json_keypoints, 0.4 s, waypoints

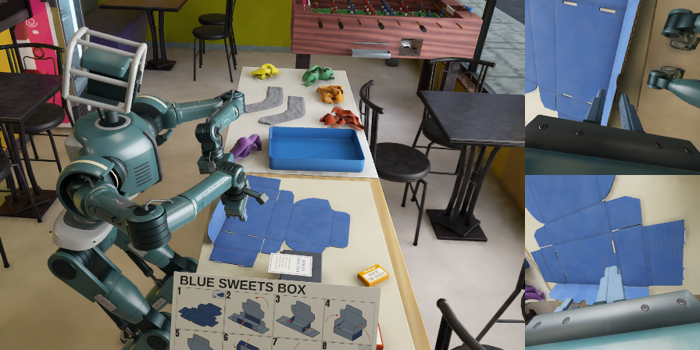R 435 -74 103, 11 34 -93, -5 -94 -35, 0. L 341 90 86, 24 -2 -97, -97 7 -24, 25. Base. Camera 626 -1171 964, -10 84 -54, 99 14 3
{"right": {"points": [421.6, -114.3, 215.5, 435.1, -64.3, 106.8, 434.1, -83.0, 99.9]}, "left": {"points": [311.9, 91.8, 202.0, 318.6, 91.4, 80.1, 362.6, 88.1, 91.0]}, "base": [0.0, 0.0, 0.000]}

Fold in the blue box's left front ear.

{"right": {"points": [421.6, -114.3, 215.5, 435.1, -64.1, 106.8, 434.2, -83.2, 99.8]}, "left": {"points": [308.8, 91.8, 215.9, 315.3, 91.7, 94.0, 359.3, 88.3, 104.8]}, "base": [-0.1, 0.0, 0.000]}
